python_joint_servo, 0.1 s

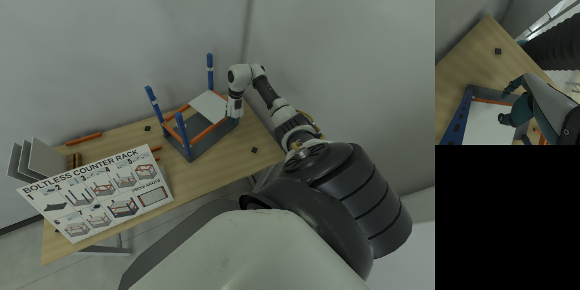R joints 24 43 63 -137 97 -4, 463 -460 182, 56 -4 -83, -80 24 -55, 47, tips 11 11 124, 24 55 124, 5 91 126, -10 41 62, -20 36 57. Torso joints 461. Base. Head -38 57. Camera 46 -49 809, 42 -33 -84, -62 -78 0
arm.servo_j([0.426, 0.744, 1.099, -2.382, 1.699, -0.077])
arm.gripper.move(0.047)
arm.move_thumb(0.011, 0.011, 0.124)
arm.move_index(0.024, 0.055, 0.124)
arm.move_middle(0.005, 0.091, 0.126)
arm.move_ring(-0.010, 0.041, 0.062)
arm.move_little(-0.020, 0.036, 0.057)
torso.move(0.461)
base.move(0.000, 0.000, 0.000)
head.move(-0.671, 0.999)

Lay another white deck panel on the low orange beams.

arm.servo_j([0.454, 0.721, 1.052, -2.415, 1.683, -0.099])
arm.move_thumb(0.012, 0.012, 0.124)
arm.move_middle(0.004, 0.091, 0.126)
head.move(-0.672, 0.996)
